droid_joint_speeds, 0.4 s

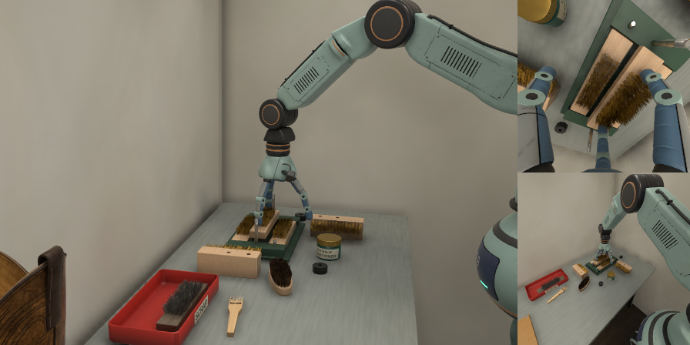R joints 21 52 77 2 46 -21, 558 -220 79, 0 0 -100, 100 -3 0, 131, tips 0 -82 146, 60 32 151, -61 33 151. Torso joints 318. Base. Camera 357 1185 529, 17 -96 -24, -98 -18 1

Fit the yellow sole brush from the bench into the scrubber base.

[0.00, 0.04, -0.01, 0.00, -0.04, 0.00, 0.19, 0.000, 0.000, 0.000, 0.000, 0.000, 0.000, 0.000, 0.000, 0.000, 0.000, 0.000, 0.000, 0.000]
